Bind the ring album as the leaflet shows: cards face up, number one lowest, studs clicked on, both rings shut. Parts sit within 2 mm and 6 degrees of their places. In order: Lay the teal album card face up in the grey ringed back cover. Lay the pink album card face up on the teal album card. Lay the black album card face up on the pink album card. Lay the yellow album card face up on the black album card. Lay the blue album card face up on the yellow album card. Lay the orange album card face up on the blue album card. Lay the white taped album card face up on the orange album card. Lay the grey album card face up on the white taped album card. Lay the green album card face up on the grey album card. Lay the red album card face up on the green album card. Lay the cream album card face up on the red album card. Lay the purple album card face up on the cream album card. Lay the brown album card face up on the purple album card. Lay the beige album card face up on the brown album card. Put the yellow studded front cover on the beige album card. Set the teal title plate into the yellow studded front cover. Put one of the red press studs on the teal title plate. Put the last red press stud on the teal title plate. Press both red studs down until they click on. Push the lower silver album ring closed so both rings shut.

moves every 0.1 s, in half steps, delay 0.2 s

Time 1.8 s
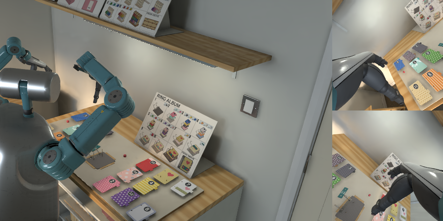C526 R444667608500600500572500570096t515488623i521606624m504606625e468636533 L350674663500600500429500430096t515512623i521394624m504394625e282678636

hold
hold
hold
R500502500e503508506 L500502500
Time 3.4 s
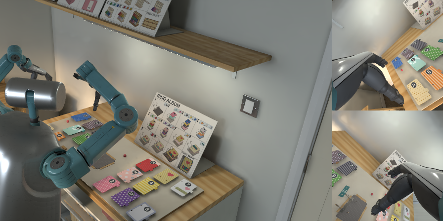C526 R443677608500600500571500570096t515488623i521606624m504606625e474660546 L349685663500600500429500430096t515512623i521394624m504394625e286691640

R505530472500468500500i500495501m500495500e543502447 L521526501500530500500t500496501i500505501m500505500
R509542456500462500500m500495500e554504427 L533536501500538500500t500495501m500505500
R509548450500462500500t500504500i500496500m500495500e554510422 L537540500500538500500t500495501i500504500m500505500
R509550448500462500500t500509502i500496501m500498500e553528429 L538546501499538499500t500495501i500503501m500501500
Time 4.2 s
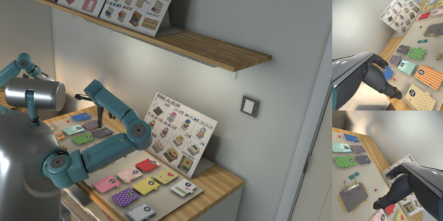C526 R446691594500600501536499593086t515497625i521597626m504599625e488665526 L361697664500600500406500465082t515500626i521405626m504402625e285694639

R509550448499462501500t500499500e529566439 L540544502499536499500
R509552448500462500500 L538546501499538499500m500499500
R511552449500462500500 L540546502501538499500t500502499i500499500
R509552448499462501500 L541544501501538499500
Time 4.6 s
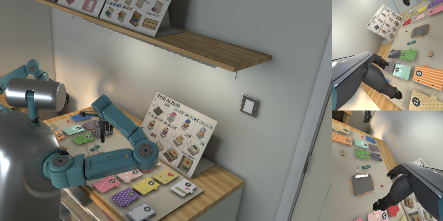C526 R448702583500600501509499600088t515495624i521598625m504599625e496678513 L369707664500600499400500491087t515504625i521402625m504402625e287693641

R509552448499462501500 L538544501500538500500
R509552448499460501500 L538546501500536500500
R509550448500460500500 L540546502500536500500
R509550448500462500500 L540544502500538497500
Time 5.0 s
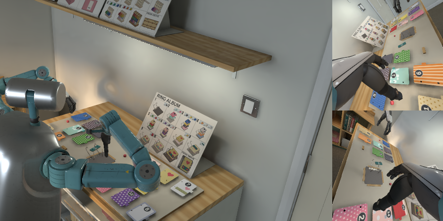C526 R450713572500600501481499598088t515495624i521598625m504599625e498690497 L377716665500600499402500519088t515505624i521402625m504402625e291689644

R511552449500462500500 L540544502500538497500
R511554449500460500500 L538546501500538500500
R509554450499460501500 L534548500500538500500
R508556460499462501500 L525550500501538499500
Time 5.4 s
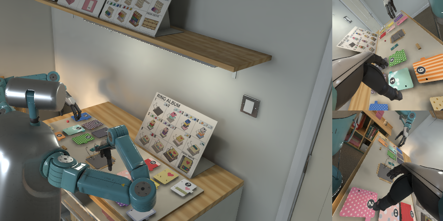C526 R452724561500600501454499589088t515495624i521598625m504599625e496697480 L386726665501600499411501545088t515505624i521402626m504402625e299685650

R505556472500464500500 L516550501501536499500
R503548486500470500500 L507540501500528500500
R501534496500480500500 L503528500500518500500
R500518500499490499500 L500514500500510500500
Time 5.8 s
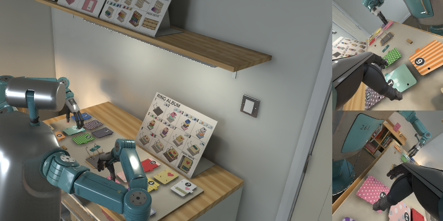C526 R453735553499600501432498574088t515495624i521598625m504599625e492701470 L390736665501600499426501567088t515505624i521402626m504402625e309682655

hold
hold
R500500500 L500500500
hold
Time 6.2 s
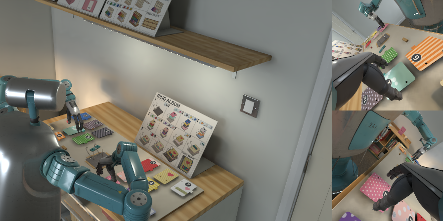C526 R453738553499600500428499569088t515495624i521598625m504599625e492703471 L390739665501600499430501572088t515505624i521402626m504402625e312683656

L500508500
L500522500503498500500
L499530499
L499526499e500496500
L499518501
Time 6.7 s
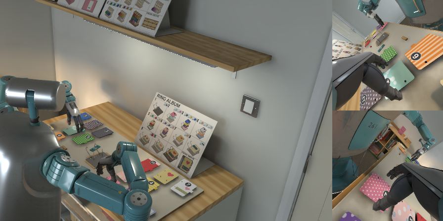C526 R453738553499600500428499569088t515495624i521598625m504599625e492703471 L390741665501600500430501571088t515505624i521402626m504402625e312683656

L501510501
L500508500
hold
hold
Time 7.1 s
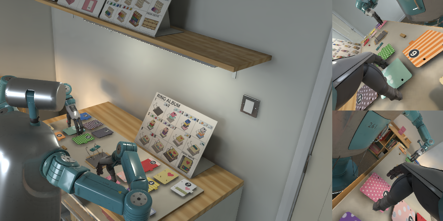C526 R453738553499600500428499569088t515495624i521598625m504599625e492703471 L390745665501600500429501571088t515505624i521402626m504402625e313683656

L500502500499502501500t500494500i500505500m500506500
L500498500t500489500i500511500m500511500
Lt500496500i500501500m500502500
Lt500494500i500501500m500502500
Lt500495500i500502500m500502500
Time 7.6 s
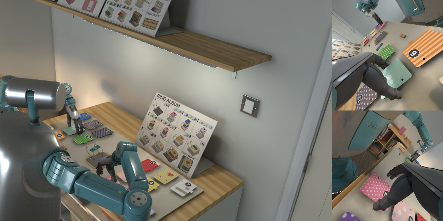C526 R453738553499600500428499569088t515495624i521598625m504599625e492703471 L390745665501600499430501571079t515501624i521407626m504407625e313683656

L500494500
L500482500
L500464500t500495500
L500446500
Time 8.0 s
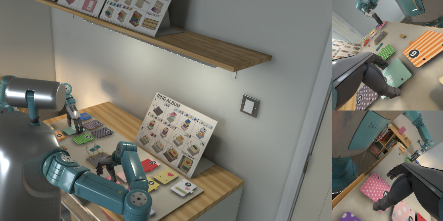C526 R453738553499600500428499569088t515495624i521598625m504599625e492703471 L390744665501600499430501572073t515497624i521409626m504408625e313683656

L500430500
L500424500
L501428499
L500454500
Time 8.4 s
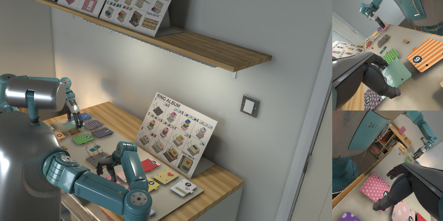C526 R453738553499600500428499569088t515495624i521598625m504599625e492703471 L390734665501600499430501571073t516497624i521409625m504409625e312680655

hold
hold
hold
hold
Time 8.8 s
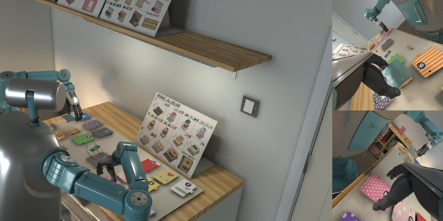C526 R453738553499600500428499569088t515495624i521598625m504599625e492703471 L390724665501600499430501572073t516496624i521409625m504409625e312677655

hold
L496500501
L490498504500496500500
L483496509500494500500
L477494512500492500500
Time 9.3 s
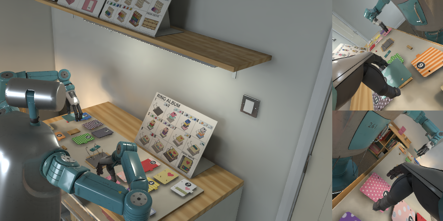C526 R453738553499600500428499569088t515495624i521598625m504599625e492703471 L390724665501600499430501571073t516496624i521409625m504409625e312677655

L470494516500490500500e473500488
L465494516500486500500e467500485
L462494516500486500500e466502483
L458496515501484501500e464506482
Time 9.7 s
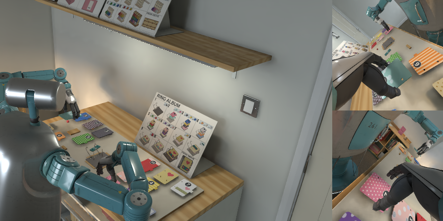C526 R453738553499600500428499569088t515495624i521598625m504599625e492703471 L385723668501600499425501566073t516496624i521408625m504409625e308678653

L456498513501484501500e463510481
L459500510500484500500e463518481
L460504509500484500500e463526481
L462508505500484500500e466532481
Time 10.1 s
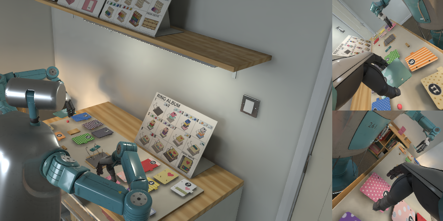C526 R453738553499600500428499569088t515495624i521598625m504599625e492703471 L376722671501600500418501557073t516496624i521408625m504409625e300679649

L466510500499484501500e469538481
L473514496499486501500e476544485
L482516493500488500500e480548486
L490518487500490500500e484548487
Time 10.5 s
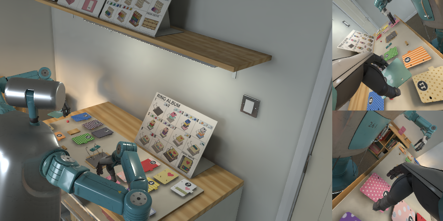C526 R453738553499600500428499569088t515495624i521598625m504599625e492702471 L368724671501600499412501547073t516496624i521409625m504409625e293686646

Re500494497 L504526479500492500500e499564496
L528530469e507556501
L545526463500504500500e516536510
L543520467e520522514
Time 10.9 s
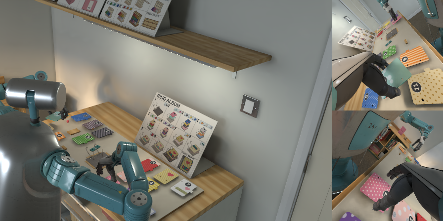C526 R453738553499600500428499569088t515495624i521598625m504599625e492702471 L367727669501600500409501541073t516496624i521409625m504409625e289696643

L534508477500506500500e523522514
L532504478499506499500
L541500476499508499500t499496501i500503500
L548500471500510500500e546536522
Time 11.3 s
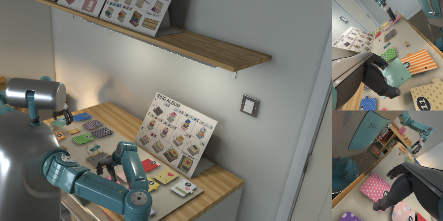C526 R453738553499600500428499569088t515495624i521598625m504599625e492702471 L375731662501600500410501545073t516496624i521409625m504409625e293702646

L552496467501514499500e553528523
L555490464501514499500e555522523
L555488461499516499500e560516525
L555486461499516499500e561508523
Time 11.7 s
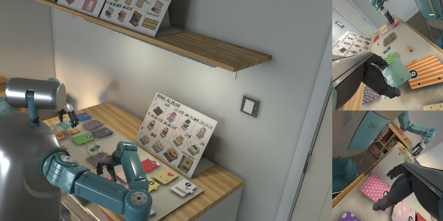C526 R453738553499600500428499569088t515495624i521598625m504599625e492702471 L385731656501600500414501552073t515497625i521409625m504409625e303710650

L552484461500516500500e560502522
L549480461500516500500e557496519
L545482463499516499500e551492516
L538482467499514499500e545490514
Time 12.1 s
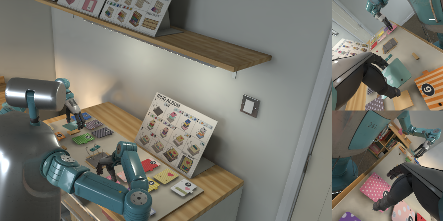C526 R453738553499600500428499569088t515495624i521598625m504599625e492702471 L396728648501600500421501561073t515497625i521409625m504409625e315712655

L531484471500512500500e540490511
L525486474500510500500e531488508
L521488479e526492505
L514490486499504499500e518492504
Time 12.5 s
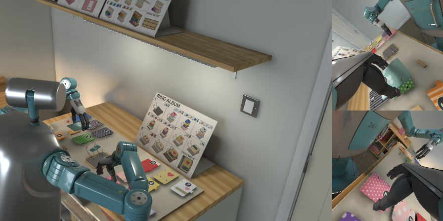C526 R453738553499600500428499569088t515495624i521598625m504599625e492702471 L404724641500600499427501569073t515497625i521409625m504409625e325710658

L508494491500504500500e509494503
Lt501495500
hold
hold
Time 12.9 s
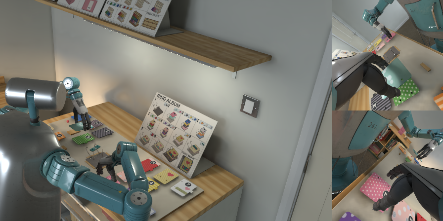C526 R453738553499600500428499569088t515495624i521598625m504599625e492702471 L407722638500600499430501571073t515497625i521409625m504409625e329708659

L500500500
hold
L506502491
L522504471
L540508453
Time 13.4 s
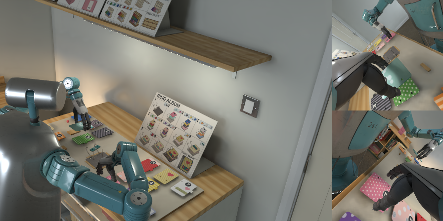C526 R453738553499600500428499569088t515495624i521598625m504599625e492702471 L407722638500600499430501571073t515497624i521409625m504409625e329708659

L553510437
L559512429
L560512427
L560512427
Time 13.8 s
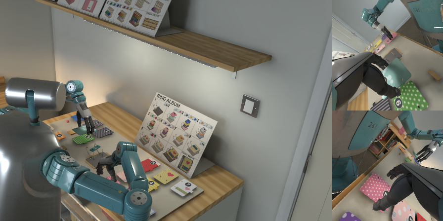C526 R453738553499600500428499569088t515495624i521598625m504599625e492702471 L414724630500600499430501571073t515497624i521409625m504409625e338710659

L560512427
L560512427
L560512427
L556512431500500497500
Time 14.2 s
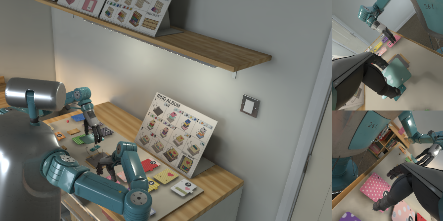C526 R453738553499600500428499569088t515495624i521598625m504599625e492702471 L427727614500600499430501571073t515497624i521409625m504409625e353712657

L547510440
L533512457
L518518479
L506522494
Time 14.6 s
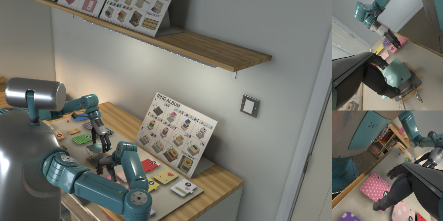C526 R453738553499600500428499569088t515495624i521598625m504599625e492702471 L438729600501600499430501571073t515497624i521409625m504409625e368713652

hold
L499504501
hold
hold
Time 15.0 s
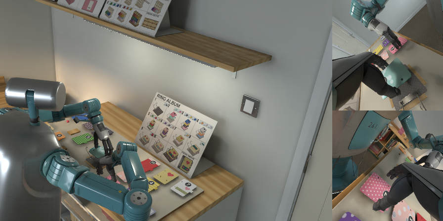C526 R453738553499600500428499569088t515495624i521598625m504599625e492702471 L440732597501600499430501571073t515497624i521409625m504409625e370715650

R503516500501498499500 L499502501506502497500
R503530500 L499504501510504496500e501488504
R501532499 L500506500508502497500
R500524500 L499510499504500499500
R500514500 L499512499
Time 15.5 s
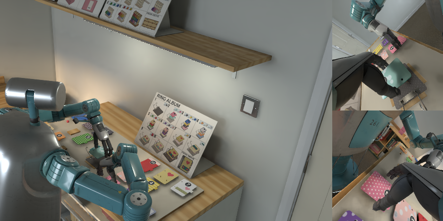C526 R454742553500600501427499568088t515495624i521598625m504599625e492703470 L440733598503600503430500572073t515497624i521409625m504409625e370714651

R500508500 L500516500
R500504500 L501524501
L500534500
R500504500500500500500 L500538500
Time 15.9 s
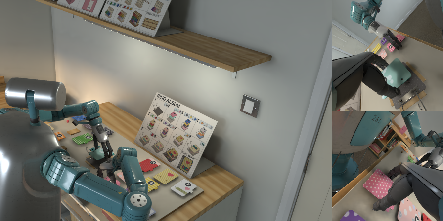C526 R454745553500600501427499568088t515495624i521598625m504599625e491704470 L440735598504600505431499572073t515497624i521409625m504409625e369715651

L500536500
L500522500
hold
hold
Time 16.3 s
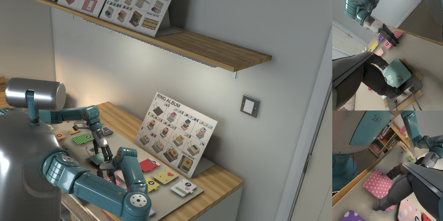C526 R454745553499600502427498568088t515495624i521598625m504598625e491704469 L440742598503600504430499572073t515497624i521409625m504409625e367719650

R500500500t500503500i500497500m500496501 Lt500497500i500502500
R500498500t500509500i500492500m500491500 Lt500499500i500501500m500501500
Rt500502500i500499500m500499500 Lt500501500i500499500m500499500
R500498500t500505501i500498501m500498500 L500496500t500501500i500498500m500498500
Rt500504500i500497500m500498500 L500474500t500502500i500498500m500497500
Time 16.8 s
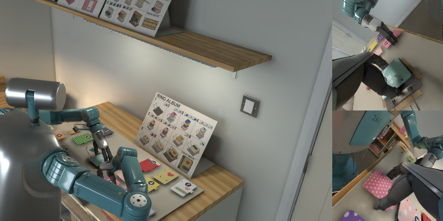C526 R454745553499600501427499568082t515498624i521594625m504596625e491704469 L440744598503600505430499572073t515497624i521409625m504409625e367719650

R500494500 L500450500t500503500i500497500m500497500
R500482500 L500438500t500506500i500494500m500495500
R499468504t500503500i500498500 L500440506i500495500
R492460528t500504500i500497500m500498500 L495462531499500501500m500497500
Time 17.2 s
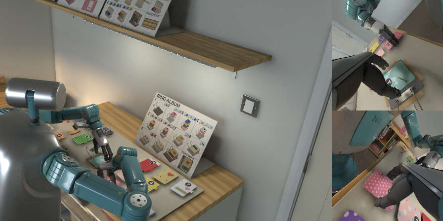C526 R454744553499600501427499568074t515503625i521591626m504592625e491704469 L440738598503600505431499572078t515500624i521407625m504406625e368717651

R482458558500502500500t500505500 L491484561
R477458581 L487498588499498501500
R473460591500502500500e524500616 L484498599497498500500
R471472595500502500500 L481498602
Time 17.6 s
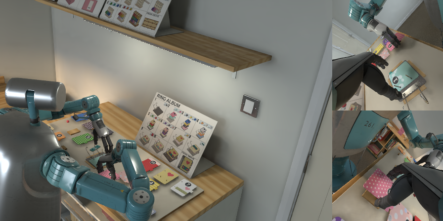C526 R452737559499600501427499569073t515503624i521591625m504591625e494704478 L439730604503600504431499572088t515505624i521401625m504402625e367712653

R470484599500502500500 L481498602499500501500
R471494601500502500500 L483498603
R471494598 L484498605499498501500
R475494585503502500500 L483504603499498501500
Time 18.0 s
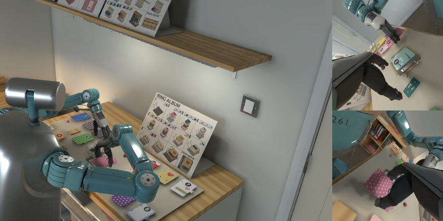C526 R446730578499600500428499570073t515503624i521591625m504591625e497704503 L436729625503600502430500571088t515505624i521401625m504402625e357712656

R480498567503504500500 L483512601499498501500
R491510538 L484528596499498501500
R496520513 L485540586
R500518500 L489540568499498501500
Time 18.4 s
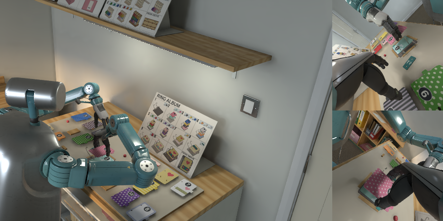C526 R441730596499600500429499571073t515503624i521591625m504591625e494704522 L432730646502600500429501571088t515505624i521401625m504402625e352710658

L493530547
L496516524
hold
hold
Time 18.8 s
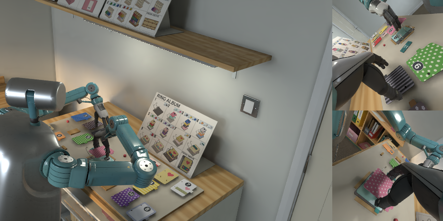C526 R440732598499600501430499571073t515503624i521591625m504591625e494706523 L429738661501600499429502570088t515505624i521401625m504402625e351711658

hold
hold
R500502500504500496500 L501514501
R501504499506500491500 L501528501501500501500
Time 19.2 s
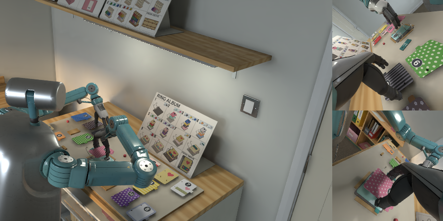C526 R440732598499600501430499571073t515503624i521591625m504591625e494706523 L429738662501600499429501570088t515505624i521401625m504402625e351711658

R501508499504500493500 L501532499
R500510500 L501522499e496504499
R500514500 L500512500e496498501
R500516500
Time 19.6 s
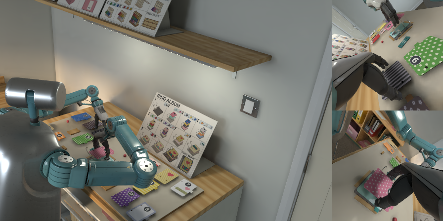C526 R441733598503600504430500571073t515503624i521591625m504591625e494706522 L429743662500600500429501570088t515505624i521401625m504402625e351713657

R500524500
R500532500e501510493
R500538500
R500536500
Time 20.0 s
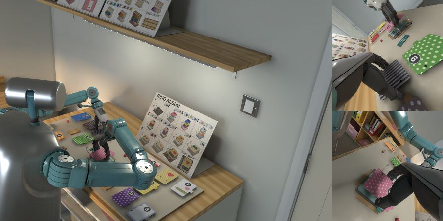C526 R441737598503600504430499571073t515503624i521591625m504591625e494708522 L429744662500600500429501570088t515505624i521401625m504402625e351713657

R500522500
R500508500
hold
hold
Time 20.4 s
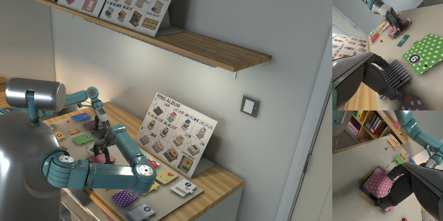C526 R441744598503600504430500571073t515503624i521591625m504591625e493710520 L429744662501600500429501570088t515505624i521401625m504402625e350713657

hold
Rt500502500i500498500m500499500 Lt500494500i500506500m500506500
Rt500501500i499500500m500499500 L500500500499500499500t500489500i500511500m500511500
Rt500499500i500501500m500501500 Lt500495500i500503500m500502500
R500496500t500498500i500502500m500502500 Li500501500m500501500
R500474500t500498500i500503500m500503500 Lt500497500i500502500m500501500
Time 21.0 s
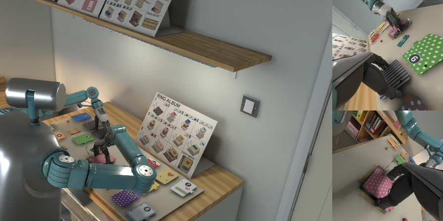C526 R441744598503600504430499571074t515502624i521591625m504591625e493711520 L429744662501600499429501570077t515499624i521407625m504407625e350713657

R500448500t500497500i500504500m500504500 L500496500t500495500i500505500m500503500
R499436501t500494500i500506500m500506500 L500482500m500503500
R503440497m500504500 L500466494t500495500i500504500m500503500
R527462478 L505456472
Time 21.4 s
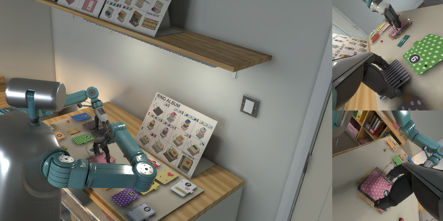C526 R441738598503600504430499571079t515500624i521594625m504594625e494708521 L429744662501600499429501570074t515497624i521409625m504408625e350713657

R552488458499498501500 L508452446
R571502441 L513450426499502501500
R581504434499498501500 L515452416
R587508431499498501500e509496402 L513468407
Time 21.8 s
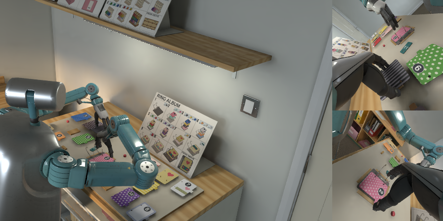C526 R446730594503600504429499571089t515495624i521599625m504598625e496704517 L430736656501600499429501570073t515498624i521410625m504409625e351711658

R590510431497498503500 L513486401
R588514433 L514498399
R587516434497498500500 L516502398500502500500e524506493
R588518433497498500500 L514502397e528504491
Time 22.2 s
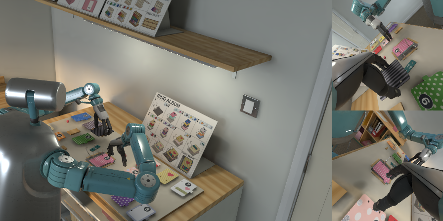C526 R464732579501600503428499570089t515495624i521599625m504598625e498704497 L433729638501600499429501570073t515498624i521410625m504409625e354711657

R588518433499498501500 L514500397
R587518434499498501500 L514500399
R583518438497498500500 L514502402
R567514448496498501500 L513502415
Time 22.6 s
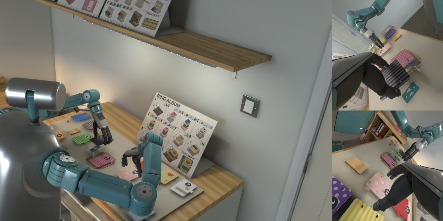C526 R482735565500600503427498569089t515495624i521599625m504598625e495704481 L436729616500600500430500571073t515498624i521410625m504409625e360712655

R549510464 L509502433
R525506483 L504512462
R508502494499498499500 L501520487
L500518500
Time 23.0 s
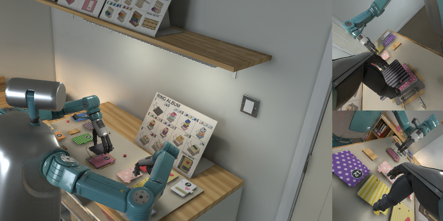C526 R496738554499600501426498568089t515495624i521599625m504598625e493703475 L439730598500600500430501571073t515498624i521410625m504409625e369712652

hold
hold
hold
R499516501500502500500 L500500500501502496500
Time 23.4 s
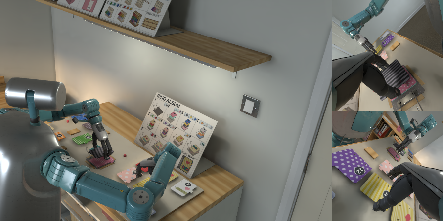C526 R497738554499600501426499567089t515495624i521599625m504598625e493703475 L439733597500600499430501571073t515498624i521410625m504409625e369714651

R500530500 L501500499503502494500
R500532497 L501504499
R500522500 L500508500501500499500
R500512500 L500514500
